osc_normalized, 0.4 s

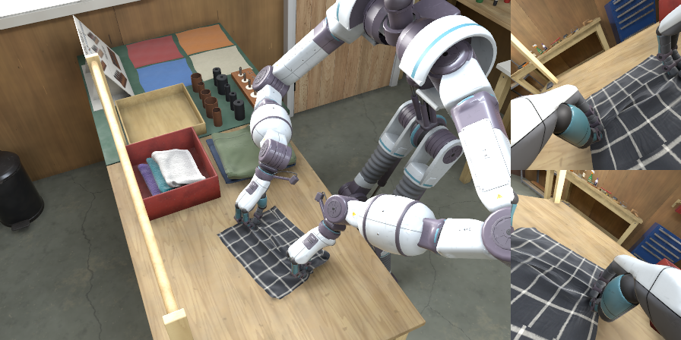R 587 83 20, -1 3 -100, 97 25 0, 0, tips 23 51 151, 31 69 154, 6 68 153. L 513 310 22, 1 -4 -100, -97 -23 0, 0, tips 21 -49 154, 30 -60 154, 5 -61 154. Base. Camera 868 1005 1221, -22 -67 -71, -94 35 -4

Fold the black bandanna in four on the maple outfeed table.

[-0.008, 0.001, 0.168, 0.015, -0.048, 0.116, 1.00, 0.000, 0.000, 0.000, 0.000, 0.000, 0.000, 0.000, 0.000, 0.000, 0.003, 0.003, 0.165, 0.003, -0.029, 0.001, 1.00, 0.000, 0.000, 0.000, 0.000, 0.000, 0.000, 0.000, 0.000, 0.000, 0.000, 0.000, 0.000]
